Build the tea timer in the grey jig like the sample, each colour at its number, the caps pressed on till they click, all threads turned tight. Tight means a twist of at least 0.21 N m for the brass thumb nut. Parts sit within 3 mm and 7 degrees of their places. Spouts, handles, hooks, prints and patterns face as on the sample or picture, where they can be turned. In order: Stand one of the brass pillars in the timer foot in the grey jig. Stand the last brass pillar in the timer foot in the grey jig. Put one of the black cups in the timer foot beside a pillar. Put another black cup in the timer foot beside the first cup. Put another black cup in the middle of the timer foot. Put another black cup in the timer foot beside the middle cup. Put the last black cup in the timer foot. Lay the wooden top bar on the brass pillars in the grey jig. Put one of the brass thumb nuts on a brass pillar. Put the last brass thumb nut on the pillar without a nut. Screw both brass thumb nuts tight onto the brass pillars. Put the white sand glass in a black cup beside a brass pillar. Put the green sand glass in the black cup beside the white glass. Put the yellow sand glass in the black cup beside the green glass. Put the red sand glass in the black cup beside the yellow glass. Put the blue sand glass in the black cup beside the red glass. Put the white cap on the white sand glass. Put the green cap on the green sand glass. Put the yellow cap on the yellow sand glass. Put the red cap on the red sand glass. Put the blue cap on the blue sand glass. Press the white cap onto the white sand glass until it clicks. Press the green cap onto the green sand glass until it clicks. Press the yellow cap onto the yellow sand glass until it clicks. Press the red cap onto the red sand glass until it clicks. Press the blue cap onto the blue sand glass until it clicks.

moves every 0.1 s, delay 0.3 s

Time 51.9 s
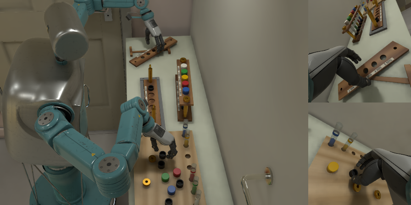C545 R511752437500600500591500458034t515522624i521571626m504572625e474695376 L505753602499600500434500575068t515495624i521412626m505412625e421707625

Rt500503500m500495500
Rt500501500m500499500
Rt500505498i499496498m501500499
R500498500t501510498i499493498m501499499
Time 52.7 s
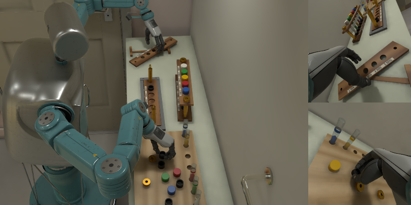C545 R511754437500600500591500458020t515528624i521563625m504564625e474696377 L505753602499600500434499575068t515495624i521412626m505412625e421707625

R495469542500493500500m500496499
R495469543500492500500e515476535
R494470544500492500500e513476537
R494473545500492500500e511478539
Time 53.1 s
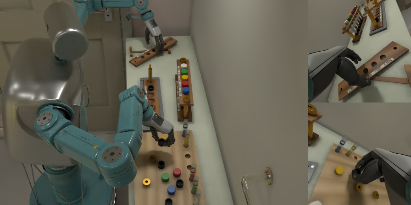C545 R510742446500600500593500462019t515529624i522563625m504563624e478689383 L505753602499600500434500575068t515495624i521412626m505412625e421707625

R494478547500492500500
R494484549500492500500t501513497i500490497
R493491551501491500500t501515496i500489496m500496498
R493498552501491500500
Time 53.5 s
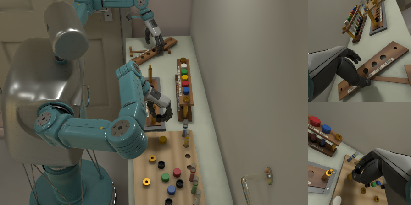C545 R508730465500600500596500473019t515529624i521563626m504563625e484679399 L505753602499600500434499575068t515495624i521412626m505412625e421707625

R494506551500491500500e506498545
R494513550500491500500t502515496m500496499e505503545
R494518549501492500500e504507542
R494522547501492500500
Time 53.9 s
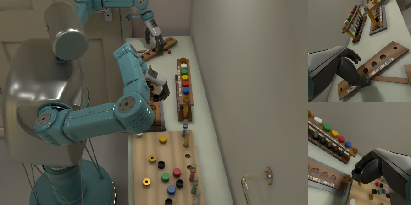C545 R505725487500600500599500485018t515529624i521562625m504563625e489675417 L505753602499600500434499575068t515495624i521412626m505412625e421707625

R495526543501493500500
R495529538501493500500
R496533528501495499500e505528524
R498535518501497499500e508538516
